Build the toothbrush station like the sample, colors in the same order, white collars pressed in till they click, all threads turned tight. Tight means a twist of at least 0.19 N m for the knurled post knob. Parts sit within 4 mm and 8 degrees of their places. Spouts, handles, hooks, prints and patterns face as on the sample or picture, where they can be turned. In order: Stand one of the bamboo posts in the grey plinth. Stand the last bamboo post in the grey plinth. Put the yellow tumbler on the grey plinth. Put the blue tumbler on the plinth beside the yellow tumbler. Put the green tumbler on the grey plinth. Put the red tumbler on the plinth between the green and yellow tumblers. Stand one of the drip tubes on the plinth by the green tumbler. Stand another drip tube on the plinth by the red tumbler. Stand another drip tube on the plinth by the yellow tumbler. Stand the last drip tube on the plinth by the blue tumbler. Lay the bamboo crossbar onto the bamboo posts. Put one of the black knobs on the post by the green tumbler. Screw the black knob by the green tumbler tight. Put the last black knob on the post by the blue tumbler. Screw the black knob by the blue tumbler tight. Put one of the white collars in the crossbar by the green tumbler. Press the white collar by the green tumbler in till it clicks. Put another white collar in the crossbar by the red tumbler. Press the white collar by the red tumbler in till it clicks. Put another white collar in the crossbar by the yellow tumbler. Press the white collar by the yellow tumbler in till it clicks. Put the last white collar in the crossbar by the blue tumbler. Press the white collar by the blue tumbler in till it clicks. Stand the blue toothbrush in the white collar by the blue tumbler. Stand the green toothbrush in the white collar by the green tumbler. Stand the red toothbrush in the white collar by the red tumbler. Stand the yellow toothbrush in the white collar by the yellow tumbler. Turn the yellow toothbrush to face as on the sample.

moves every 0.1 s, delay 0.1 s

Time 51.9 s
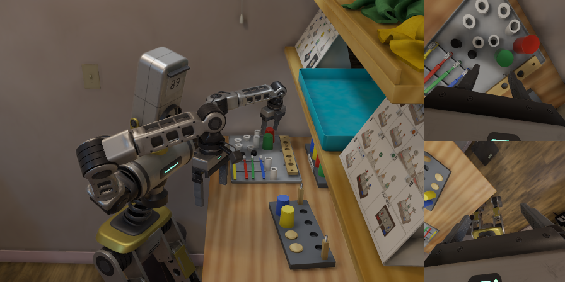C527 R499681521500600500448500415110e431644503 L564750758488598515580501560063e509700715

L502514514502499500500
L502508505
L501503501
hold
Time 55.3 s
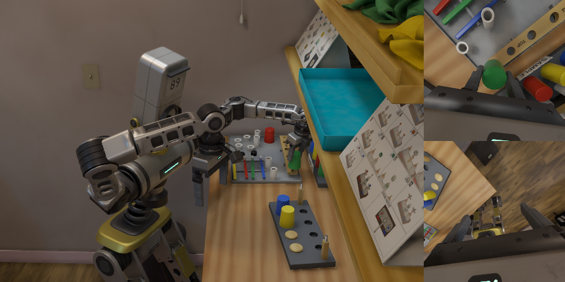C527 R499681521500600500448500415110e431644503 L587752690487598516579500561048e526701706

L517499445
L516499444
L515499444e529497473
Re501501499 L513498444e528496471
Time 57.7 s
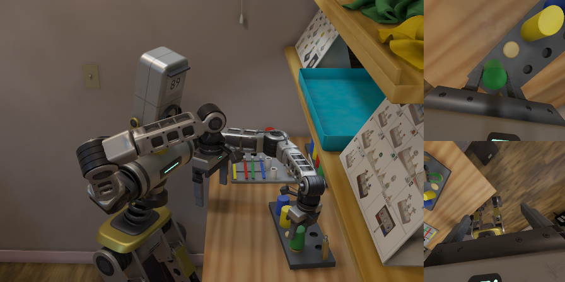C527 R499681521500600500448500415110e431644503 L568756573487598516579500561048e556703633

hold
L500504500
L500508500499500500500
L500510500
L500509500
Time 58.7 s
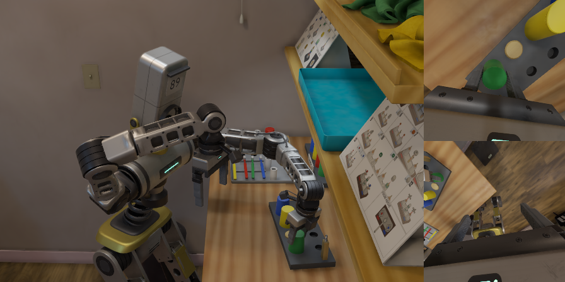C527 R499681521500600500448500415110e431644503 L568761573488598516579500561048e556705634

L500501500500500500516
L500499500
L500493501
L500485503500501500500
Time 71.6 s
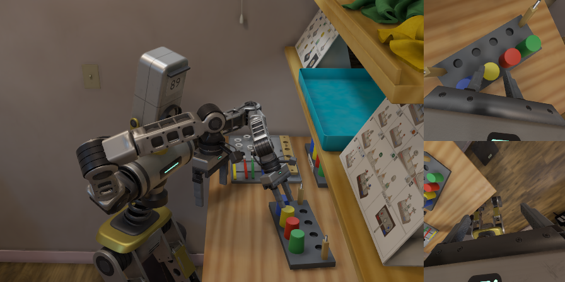C527 R499681521500600500448500415110e431644503 L565747611538588472441500419042e534700699

L499500550504482508500
L500500550503482508500
L500500550503482508500
L499500550503482508500
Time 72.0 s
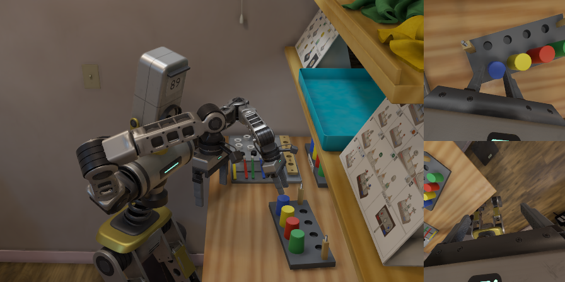C527 R499681521500600500448500415110e431644503 L565747632533593487465499406042e522700708

L498501549502482509500
Re501500500 L498501549502482509500e474505512
L498500549501482509500
L497501548500482509500
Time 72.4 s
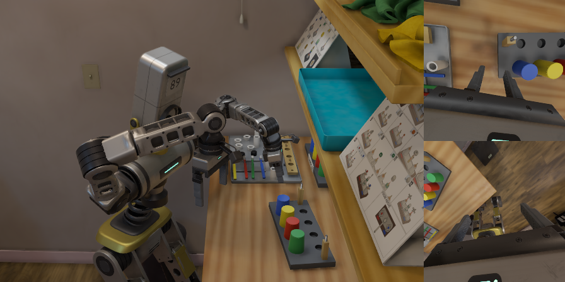C527 R499681521500600500448500415110e431644503 L565747653523597497491499400042e511702714

L496502548500482509500
L496504548500482509500
L496505547499482508500e482502504
L496508543498484507500e484504503
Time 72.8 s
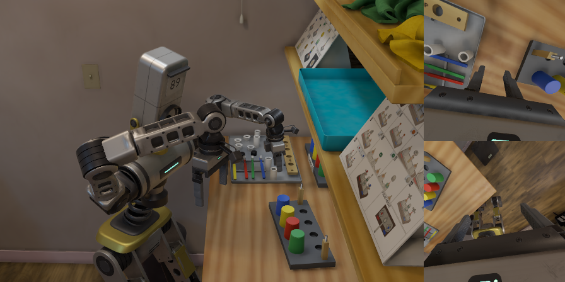C527 R499681521500600500448500415110e431644503 L564749674510600501517499402042e502702717

L497511536498486506500
L498516527499489505500
L498519519499493504500
L499516511500496502500
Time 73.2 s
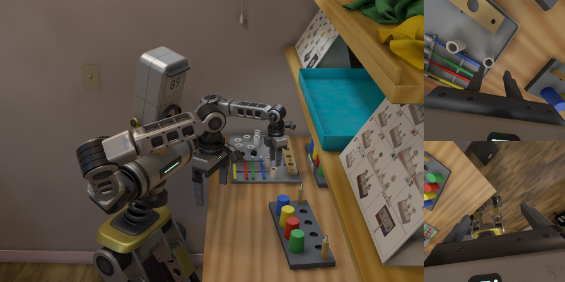C527 R499681521500600500448500415110e431644503 L564754688501600500536499407042e498703718

L500510504
L501504501
hold
hold
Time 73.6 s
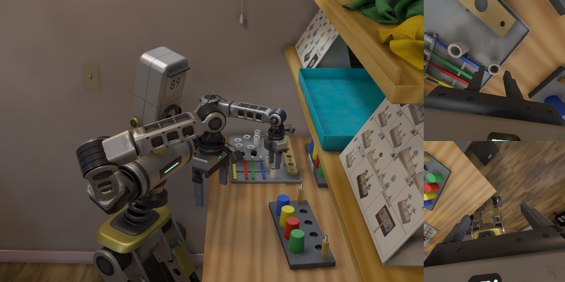C527 R499681521500600500448500415110e431644503 L564758690500600500538500408042e498702718

hold
L500507499
L500515499
L500521500
L500522500
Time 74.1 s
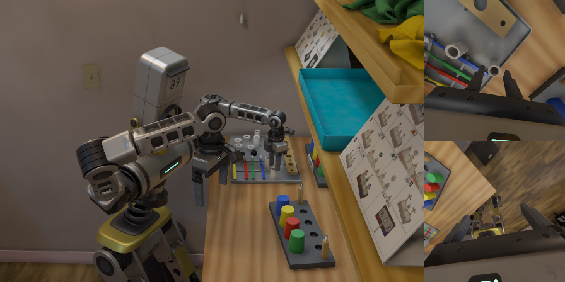C527 R499681521500600500448500415110e431644503 L564762690500600500538500407042e498702718

L500515500e499504500
L500507500500500499483e499504500
L500503500
hold
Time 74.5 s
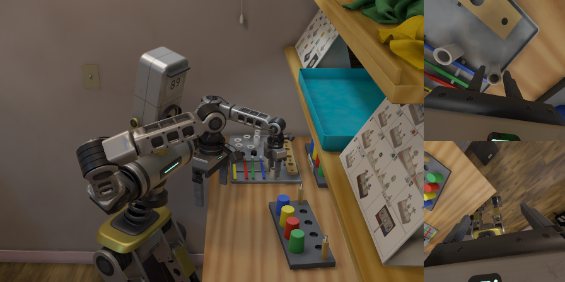C527 R499681521500600500448500415110e431644503 L564767690500600500538500407027e498703718

hold
L500498498
L500493496
L502486488500499500500
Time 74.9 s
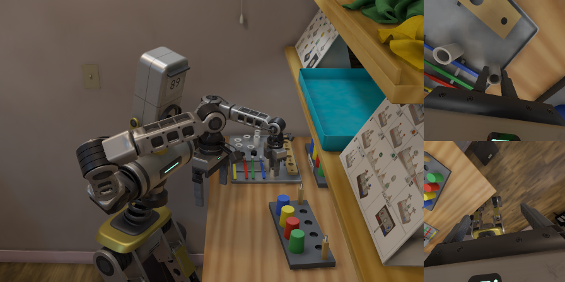C527 R499681521500600500448500415110e431644503 L564766689500600500538500407027e498703718

L505482478500498500500
L508481465500496500497
L510482455500495500500
L511484449500495500500
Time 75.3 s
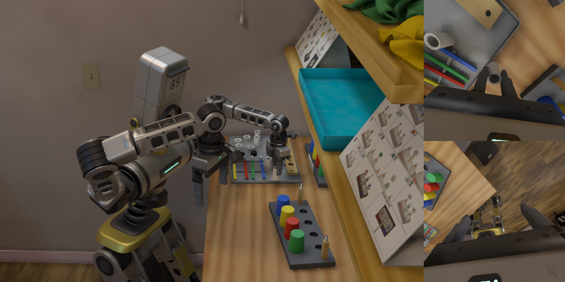C527 R499681521500600500448500415110e431644503 L566759675501600500543500410027e506702716

L512486446500495500500
L513488445500495500500
L515490445499495500500
L515491445499494500500
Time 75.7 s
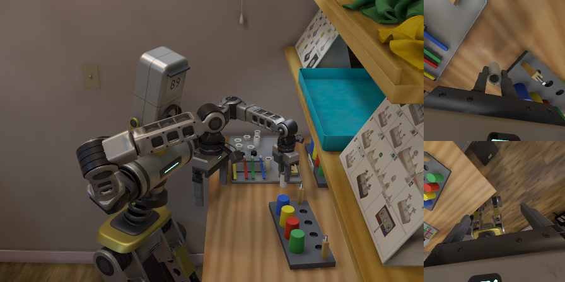C527 R499681521500600500448500415110e431644503 L571753652500600500549500413027e524700707

L515492444500494500500
L516494444500494500500e541494462
L517495446500495500500e538492460
L516495450500495500500
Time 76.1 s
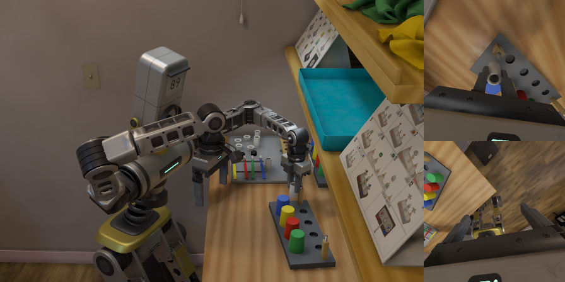C527 R499681521500600500448500415110e431644503 L577750628500600501556500417027e541698691

L514497454499496500500
L514500455499496500500
L515502452500495499500
L515503448500495499500
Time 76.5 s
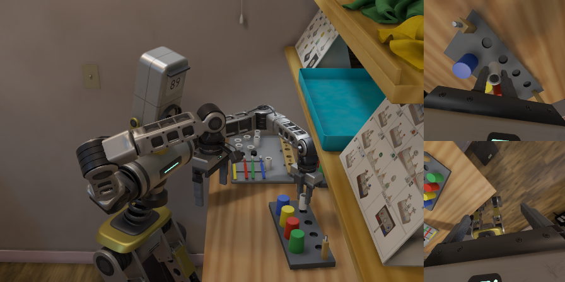C527 R499681521500600500448500415110e431644503 L582750608500600500562501422027e552697673

L514504445500495500500
L514506445500495500500
L513509447499495499500
L511514456499495499500
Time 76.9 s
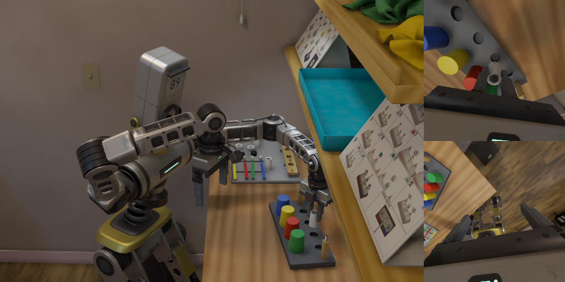C527 R499681521500600500448500415110e431644503 L587753584500600501568501427027e557698649

L508519467
L505519481500498500500
L503514492
L501508498
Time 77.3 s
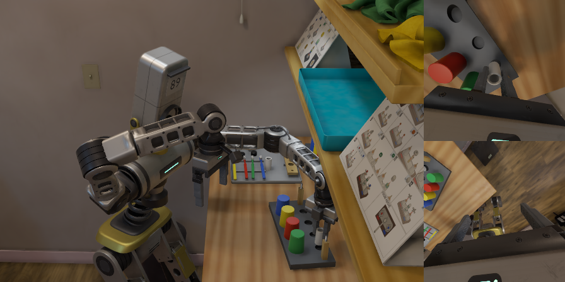C527 R499681521500600500448500415110e431644503 L589760574499600501571501429027e556701639

hold
hold
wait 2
L501503500499500499500
L501507499
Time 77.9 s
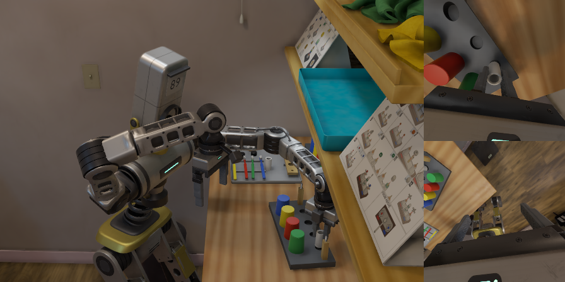C527 R499681521500600500448500415110e431644503 L589761574500600500570500429027e556702639

L501510499
L500510499
L500510500
L500509500
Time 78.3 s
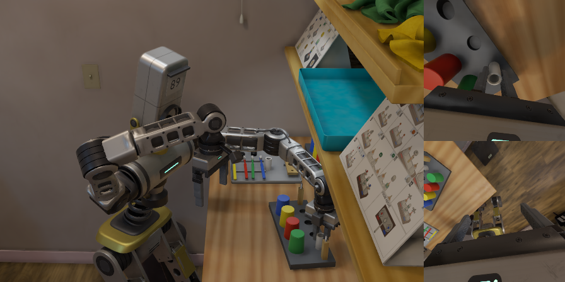C527 R499681521500600500448500415110e431644502 L589765574501600499571499429027e556704638

L500506500
hold
hold
L500501500500500500515
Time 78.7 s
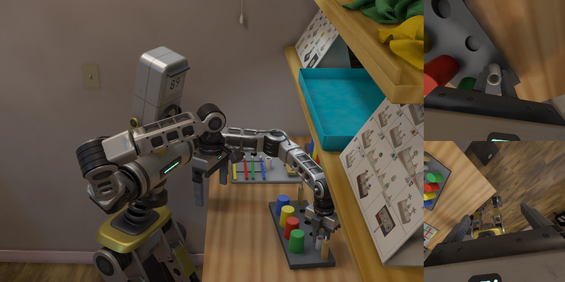C527 R499681521500600500448500415110e431644503 L589766574501600499571499429027e556704638

hold
hold
hold
L500497501
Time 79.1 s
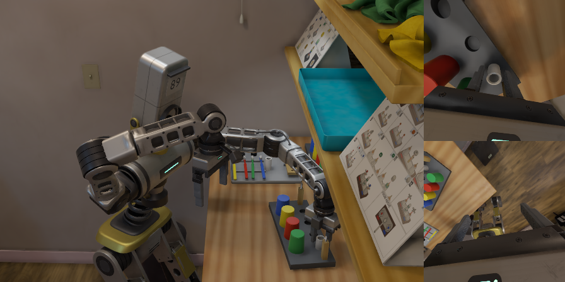C527 R499681521500600500448500415110e431644502 L589767574501600499571499429042e556705638

L500491502
L499484505
L497479509e501487512
L495479515e500486518
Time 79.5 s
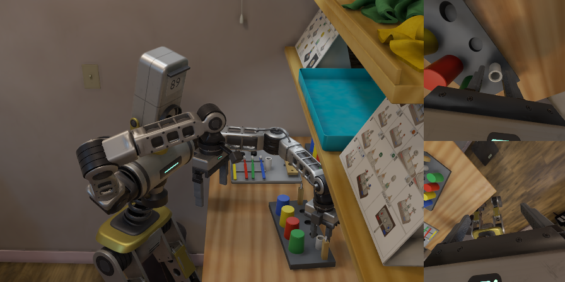C527 R499681521500600500448500415110e431644503 L588761576501600499570499429042e557701641

L494481523500501500500
L491485534
L487487544500501500500
L484490552500501501500
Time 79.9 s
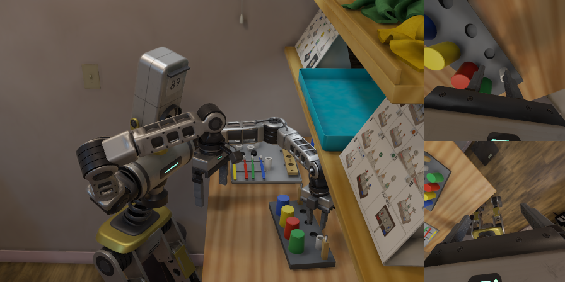C527 R499681521500600500448500415110e431644503 L585754590501600499570498428042e556698657

L484492555500502501500
L484495556
L483497555501502500500
L483497555
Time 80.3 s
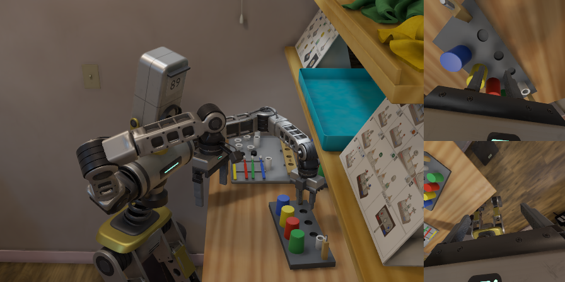C527 R499681521500600500448500415110e431644503 L579751614501600499568498426042e548698680

L483497556500501501500
L484498556500501501500
L485498556501502501500
L485498556501502501500
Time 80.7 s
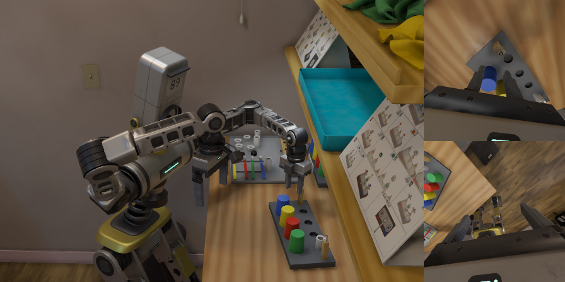C527 R499681521500600500448500415110e431644503 L573750638501600499566499425042e534699699

L486498556
L487498557500501500500
L488498557500502500500
L488499556501502501500e459506517
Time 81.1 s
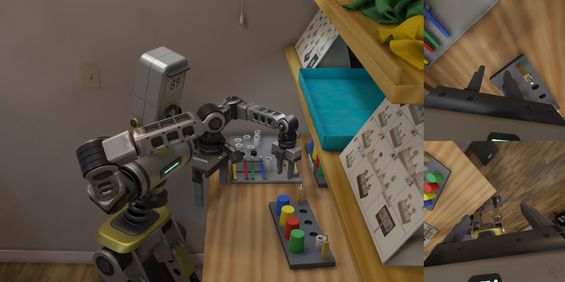C527 R499681521500600500448500415110e431644503 L569749662501600499564499424042e516701712

L488500556501502501500e462507514
L488500557e463507511
L489501558500501500500e464505509
L489503557e469503506
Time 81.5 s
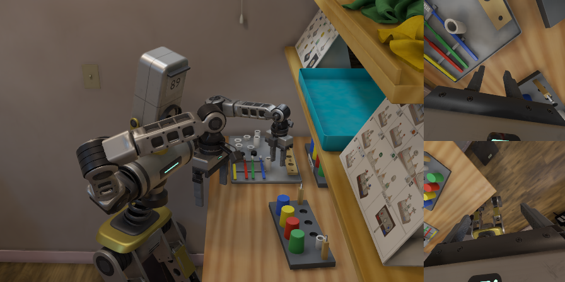C527 R499681521500600500448500415110e431644503 L565749687500600499563499422042e500704718

L489505556501502500500e472505504
L489509550
L491515541
L494518529501501501500
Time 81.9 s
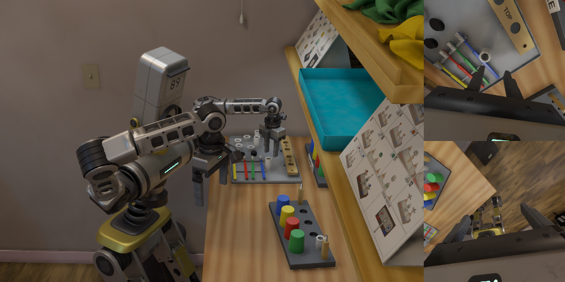C527 R499681521500600500448500415110e431644503 L561753708500600499561499421042e490705719

L497517516
L499512506
hold
L500501500
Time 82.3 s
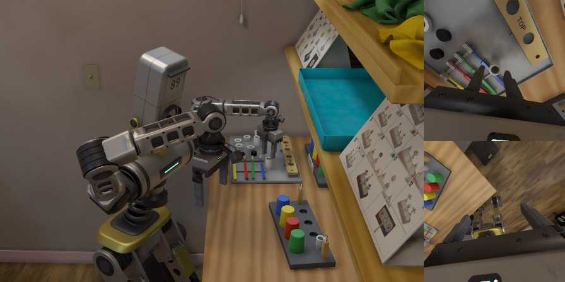C527 R499681521500600500448500415110e431644503 L560759712499600500561501421042e489705720

hold
hold
L501507499500500499500
L502515498
L501520499e499504500
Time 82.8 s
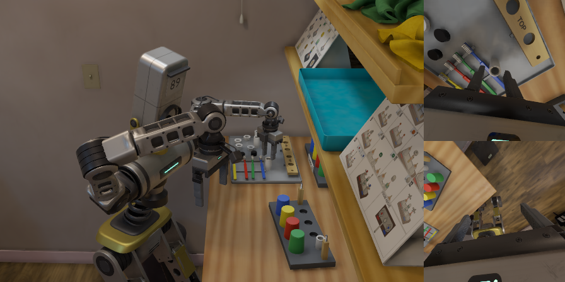C527 R499681521500600500448500415110e431644503 L561762712500600500561500421042e489705720

L501520499e499504500
L500513500e499502500
L500506500500500500483e499500500
Le499500500
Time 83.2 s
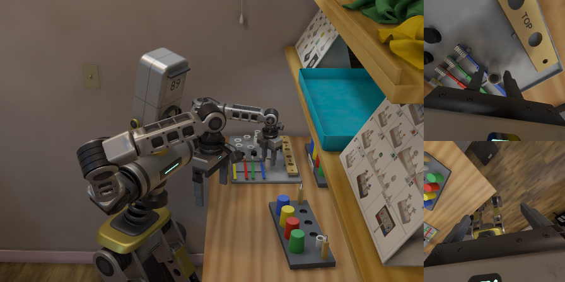C527 R499681521500600500448500415110e432645503 L561767712500600500561500421039e489706719

L500501500
hold
hold
L500501500500500500497
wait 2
L501497499
L502492496
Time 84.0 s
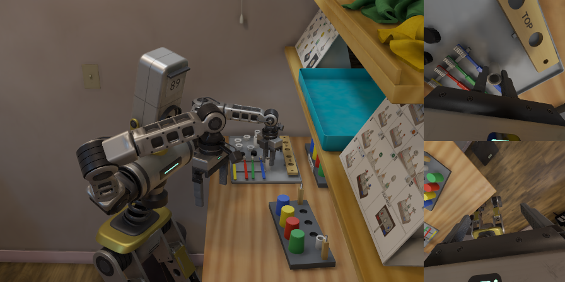C527 R499681521500600500448500415110e432645503 L561767712500600500561500421027e489706719

L506486488
L511483479
L517482467
L522484458e529498496
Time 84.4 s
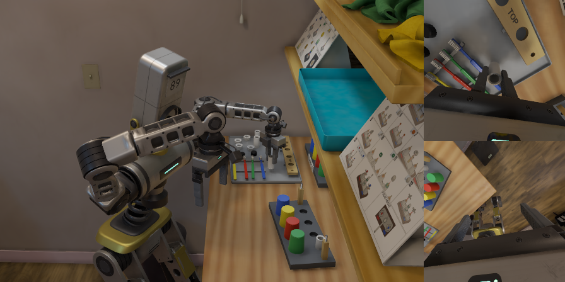C527 R499681521500600500448500415110e432645503 L565761703500600500561500421027e494705719

L525486453e534498494
L526488451e538497491
L526490449
L527491449
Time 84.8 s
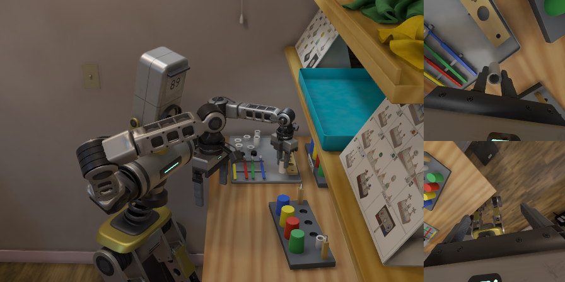C527 R499681521500600500448500415110e431644503 L575755682500600500561500421027e510703714

L527493449
L528494449
L527495449
L525495449
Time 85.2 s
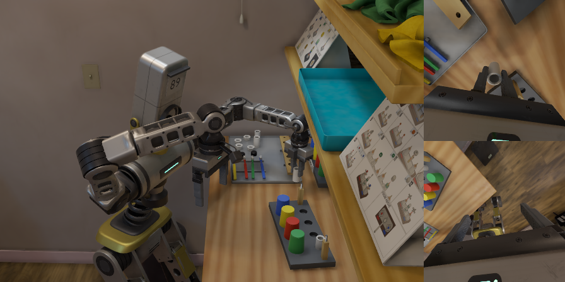C527 R499681521500600500448500415110e431644503 L586753659500600500561500421027e529700704

L521495450
L518495453
L512495459e523493474
L506496465
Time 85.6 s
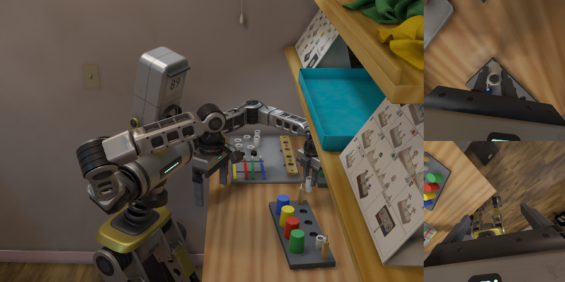C527 R499681521500600500448500415110e431644503 L592751639500600500561500421027e542697690

L503497463
L501498456
L498500449
L496502445
